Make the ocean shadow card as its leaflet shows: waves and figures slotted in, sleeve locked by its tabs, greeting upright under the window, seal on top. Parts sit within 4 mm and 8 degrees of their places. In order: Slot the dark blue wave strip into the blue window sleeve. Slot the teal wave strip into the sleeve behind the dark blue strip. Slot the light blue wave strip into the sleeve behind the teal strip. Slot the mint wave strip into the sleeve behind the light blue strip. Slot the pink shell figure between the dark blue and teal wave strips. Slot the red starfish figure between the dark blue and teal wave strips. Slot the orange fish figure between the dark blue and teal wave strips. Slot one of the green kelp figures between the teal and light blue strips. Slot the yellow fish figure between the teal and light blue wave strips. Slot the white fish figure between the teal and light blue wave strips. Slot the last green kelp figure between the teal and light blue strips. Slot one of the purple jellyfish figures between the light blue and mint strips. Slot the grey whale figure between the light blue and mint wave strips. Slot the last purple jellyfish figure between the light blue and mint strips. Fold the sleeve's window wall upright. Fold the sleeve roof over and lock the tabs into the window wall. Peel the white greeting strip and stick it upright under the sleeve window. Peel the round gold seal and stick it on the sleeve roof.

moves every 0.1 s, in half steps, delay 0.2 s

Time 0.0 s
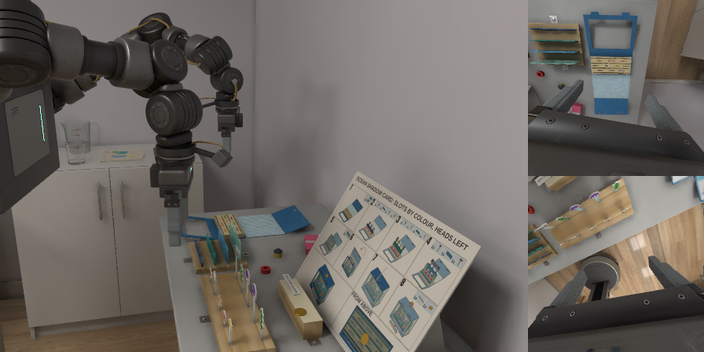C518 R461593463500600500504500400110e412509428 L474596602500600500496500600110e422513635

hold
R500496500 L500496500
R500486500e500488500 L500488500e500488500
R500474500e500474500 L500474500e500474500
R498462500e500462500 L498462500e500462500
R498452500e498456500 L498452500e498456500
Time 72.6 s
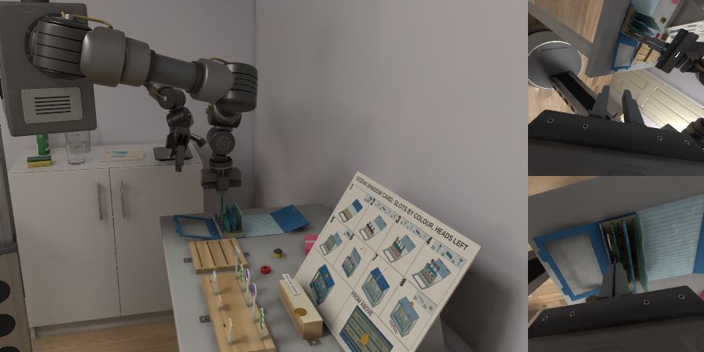C518 R469638597500600500596500527002e483539546 L432617642510556418532420449024e373535703

R500506500
hold
hold
R500502500500500500511
hold
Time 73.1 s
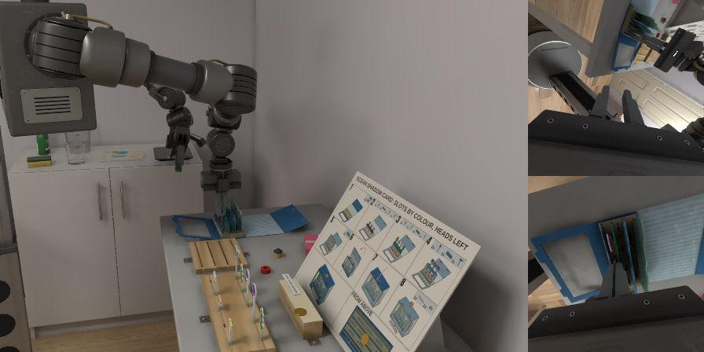C518 R469639597500600500596500527002e483540546 L432617642510556418532420449024e373535703

hold
hold
R500488498
R500466496
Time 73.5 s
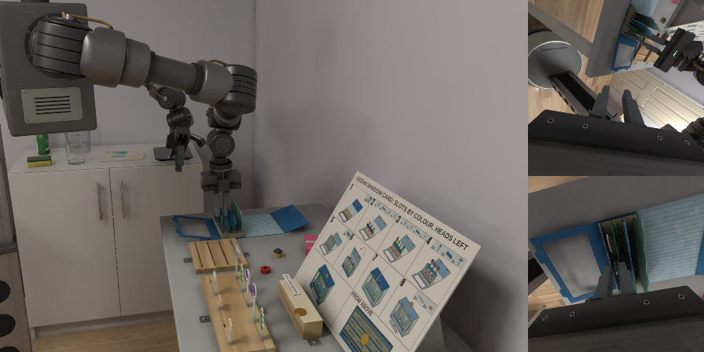C518 R469639597500600500596500527013e483540546 L432617642510556418532420449024e373535703

R503454484
R503456462
R506470429
R506482403e539482415
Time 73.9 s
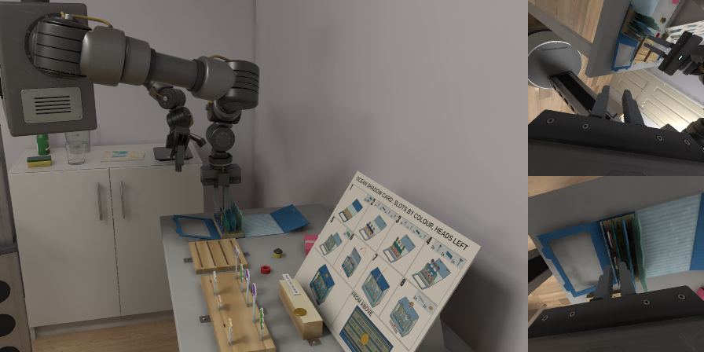C518 R469634596500600500596500527013e485537544 L432617642510556418532420449024e373535703

R509490387500502500500e538486401
R509494383e532490397
R509498381e525494392
R507500385e519494390
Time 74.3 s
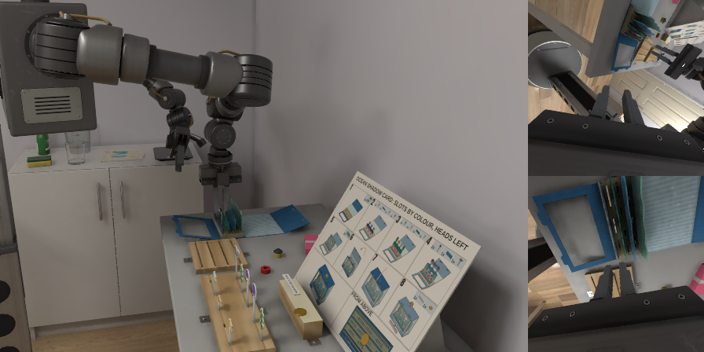C518 R471629578500600500596499527013e492533528 L432617642510556418532420449024e373535703

R507500383
R509498383
R509496381
R509496381500502500500
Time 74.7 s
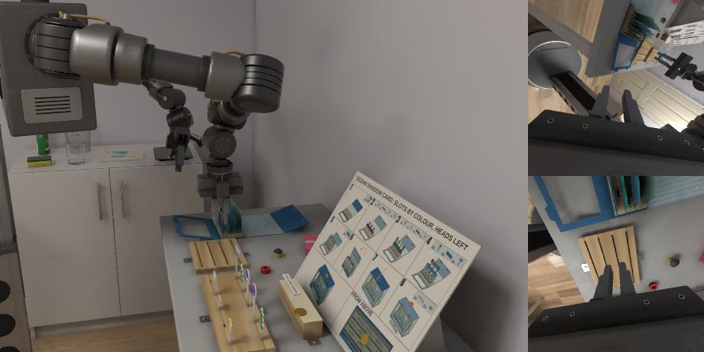C518 R472629553500600501596499526013e496532505 L432617642510556418532420449024e372535703

R507496383
R507496385e472480376
R509496385
R509496385498502500500
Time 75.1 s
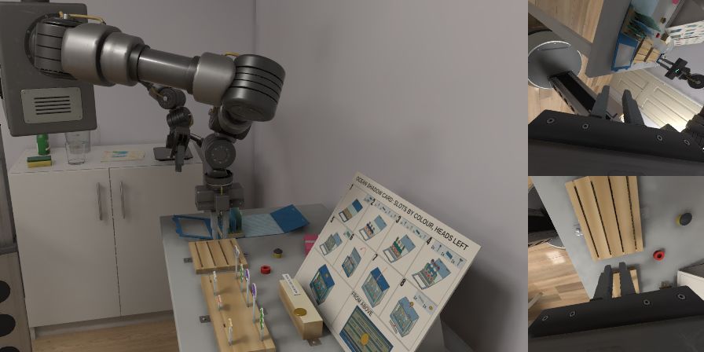C518 R474628529500600501597499525013e494530478 L432617642510556418532420449024e373535703

R509498383
R509500381
R507506387
R506516397
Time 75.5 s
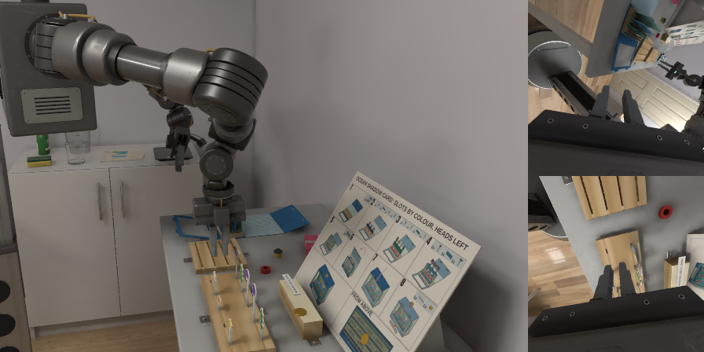C518 R476627505500600500597500525013e484526452 L432617642510556418532420449024e372535703

R506528423500500500500
R504542452
R502548476
R501540492
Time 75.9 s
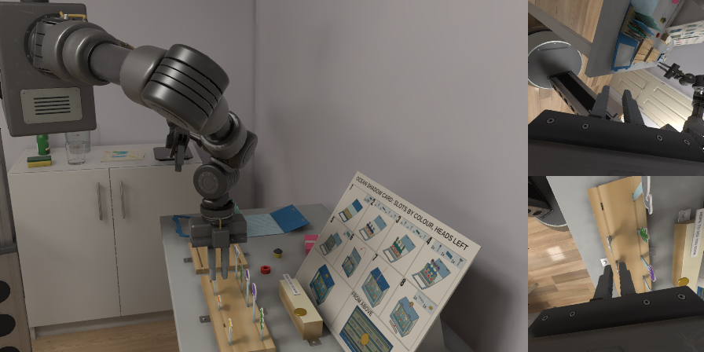C518 R477630484500600500597500525013e470525434 L432617642510556418532420449024e372535703

R502526500
R500512500
hold
hold
